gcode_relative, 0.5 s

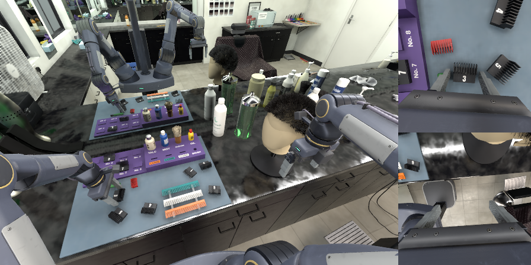R 261 -419 244, 0 0 -100, 0 -100 0, 110. L 474 202 26, -5 -25 -97, -99 17 0, 64. Base. Camera 52 -25 682, 71 -22 -67, -29 -96 0

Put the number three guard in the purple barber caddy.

T2 G91 G1 X0.1 Y-0.2 Z0.5 A-0.6 B-0.3 C0.0 S44.5
